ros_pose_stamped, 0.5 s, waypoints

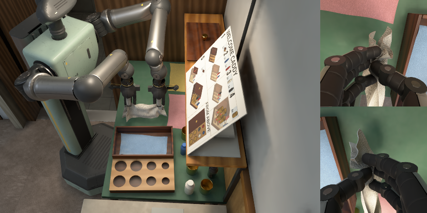R 360 40 959, -1 1 -100, -44 90 1, 0, tips 0 -11 143, 23 -6 142, 0 7 148, -23 -2 144. L 496 105 955, -1 1 -100, 45 -89 -1, 0, tips 0 4 142, 23 1 143, 0 -12 148, -23 1 144. Base. Camera 908 -696 2065, -28 55 -78, 89 45 0
right_pose: {position: {x: 0.3605, y: 0.0403, z: 0.9586}, orientation: {x: 0.226, y: -0.974, z: -0.007, w: 0.002}}
right_gripper: {position: 0.0000}
right_thumb: {thumb_x: 0.0000, thumb_y: -0.0108, thumb_z: 0.1433}
right_index: {index_x: 0.0230, index_y: -0.0063, index_z: 0.1421}
right_middle: {middle_x: 0.0000, middle_y: 0.0068, middle_z: 0.1478}
right_ring: {ring_x: -0.0230, ring_y: -0.0019, ring_z: 0.1442}
left_pose: {position: {x: 0.4960, y: 0.1047, z: 0.9547}, orientation: {x: -0.973, y: -0.230, z: 0.002, w: 0.005}}
left_gripper: {position: 0.0000}
left_thumb: {thumb_x: 0.0000, thumb_y: 0.0044, thumb_z: 0.1417}
left_index: {index_x: 0.0230, index_y: 0.0008, index_z: 0.1430}
left_middle: {middle_x: 0.0000, middle_y: -0.0119, middle_z: 0.1483}
left_ring: {ring_x: -0.0230, ring_y: 0.0010, ring_z: 0.1436}
base: {forward: 0.0000, left: 0.0000, turn_left: 0.000}

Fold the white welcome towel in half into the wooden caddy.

right_pose: {position: {x: 0.3695, y: 0.0219, z: 0.9567}, orientation: {x: 0.225, y: -0.974, z: -0.006, w: 0.002}}
right_thumb: {thumb_x: 0.0000, thumb_y: 0.0018, thumb_z: 0.1373}
right_index: {index_x: 0.0230, index_y: -0.0061, index_z: 0.1425}
right_middle: {middle_x: 0.0000, middle_y: -0.0065, middle_z: 0.1423}
right_ring: {ring_x: -0.0230, ring_y: -0.0049, ring_z: 0.1428}
left_pose: {position: {x: 0.5053, y: 0.0856, z: 0.9527}, orientation: {x: -0.973, y: -0.230, z: 0.002, w: 0.004}}
left_thumb: {thumb_x: 0.0000, thumb_y: -0.0066, thumb_z: 0.1357}
left_index: {index_x: 0.0230, index_y: 0.0017, index_z: 0.1424}
left_middle: {middle_x: 0.0000, middle_y: 0.0044, middle_z: 0.1415}
left_ring: {ring_x: -0.0230, ring_y: 0.0030, ring_z: 0.1427}
base: {forward: 0.0000, left: 0.0001, turn_left: 0.000}
